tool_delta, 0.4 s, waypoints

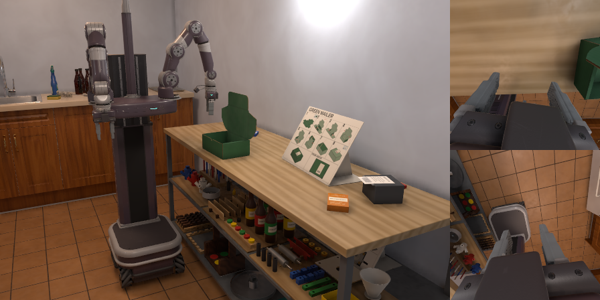R -561 439 1754, 0 100 1, -91 0 -42, 50. L -95 426 2311, -4 100 3, 18 4 -98, 87. Base. Camera 602, 0 28 96, 100 1 0

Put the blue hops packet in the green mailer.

R500500500500500500500 L611463510506517453500 B500500500
